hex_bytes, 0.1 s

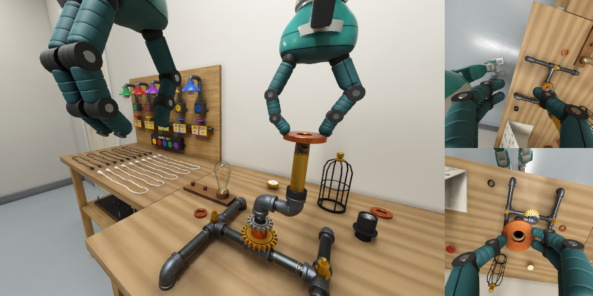R 123 29 251, -1 100 0, -93 0 36, 39, tips 0 -28 145, 12 28 146, -12 28 146. L -87 12 179, 1 100 0, 37 -1 93, 46, tips 0 32 145, 12 -31 146, -12 -31 146. Base. Head 14 15. Camera 314, 0 25 97, 100 0 0

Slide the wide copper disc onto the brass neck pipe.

7F3804821800800800CF7800800800800800800800800800800800800800800800A22800800800800800800800800800800800800800800
